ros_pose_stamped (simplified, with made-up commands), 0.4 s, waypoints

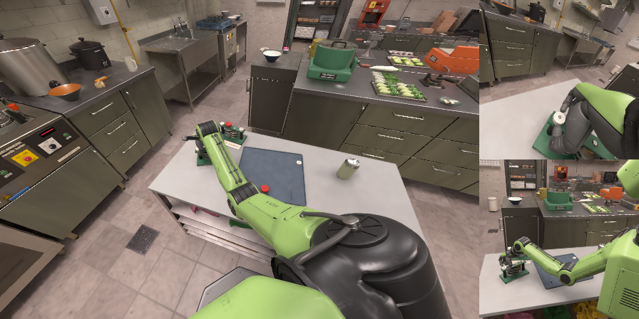R 702 -126 74, 5 21 -98, 97 -24 0, 17, tips 17 24 107, 17 70 108, 7 44 73, -10 40 65. Head -28 49. Camera 119 -37 633, 58 -31 -75, -48 -88 0
pose: {position: {x: 0.7021, y: -0.1255, z: 0.0742}, orientation: {x: -0.781, y: -0.614, z: -0.086, w: 0.069}}
gripper: {position: 0.0175}
thumb: {thumb_x: 0.0172, thumb_y: 0.0242, thumb_z: 0.1067}
index: {index_x: 0.0170, index_y: 0.0696, index_z: 0.1079}
middle: {middle_x: 0.0065, middle_y: 0.0437, middle_z: 0.0729}
ring: {ring_x: -0.0104, ring_y: 0.0400, ring_z: 0.0651}
head: {pan: -0.495, tilt: 0.847}

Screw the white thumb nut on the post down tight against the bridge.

pose: {position: {x: 0.7022, y: -0.1257, z: 0.0745}, orientation: {x: -0.760, y: -0.645, z: -0.063, w: 0.053}}
gripper: {position: 0.0176}
thumb: {thumb_x: 0.0178, thumb_y: 0.0240, thumb_z: 0.1067}
index: {index_x: 0.0170, index_y: 0.0695, index_z: 0.1079}
middle: {middle_x: 0.0065, middle_y: 0.0440, middle_z: 0.0731}
ring: {ring_x: -0.0104, ring_y: 0.0401, ring_z: 0.0653}
